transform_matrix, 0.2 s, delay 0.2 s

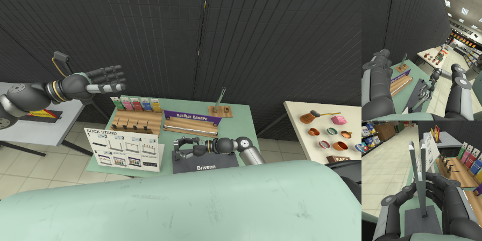R 322 -14 247, 15 93 -32, 99 -16 2, 11, tips 0 -17 144, 23 12 146, 0 12 146, -23 12 146. L 454 158 597, 29 -95 -7, -88 -30 38, 126, tips 0 76 145, 23 -74 147, 0 -74 147, -23 -74 147. Base. Head -6 59. Camera 120 -6 867, 51 -5 -86, -10 -99 0
right matrix: 0.028 0.988 0.155 0.322 0.319 -0.155 0.935 -0.014 0.947 0.023 -0.319 0.247; gripper: 0.011; thumb: 0.000 -0.017 0.144; index: 0.023 0.012 0.146; middle: 0.000 0.012 0.146; ring: -0.023 0.012 0.146
left matrix: 0.379 -0.879 0.291 0.454 0.048 -0.295 -0.954 0.158 0.924 0.375 -0.070 0.597; gripper: 0.126; thumb: 0.000 0.076 0.145; index: 0.023 -0.074 0.147; middle: 0.000 -0.074 0.147; ring: -0.023 -0.074 0.147
base: 0.000 0.000 0.000
head: -0.104 1.030

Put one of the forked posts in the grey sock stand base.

right matrix: 0.013 0.993 0.115 0.326 0.299 -0.113 0.948 -0.013 0.954 0.022 -0.298 0.232; gripper: 0.000; thumb: 0.000 0.015 0.126; index: 0.023 -0.007 0.137; middle: 0.000 -0.007 0.137; ring: -0.023 -0.007 0.137
left matrix: 0.378 -0.879 0.291 0.455 0.047 -0.296 -0.954 0.158 0.925 0.375 -0.070 0.597
